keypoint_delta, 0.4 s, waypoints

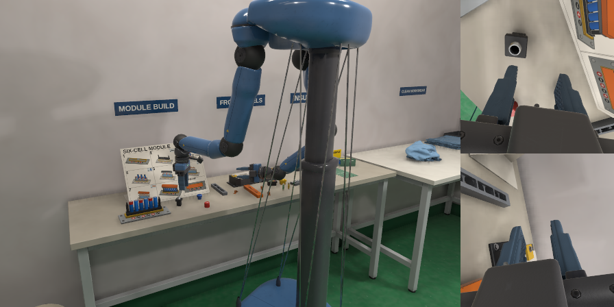R 44 543 1680, -88 13 45, -5 -98 19, 32. L -237 554 1515, 1 100 0, 17 0 99, 46. Base. Camera 645, 0 25 97, 100 1 0

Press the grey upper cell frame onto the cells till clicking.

R500500500 L586515584530499488472500513 B500500500
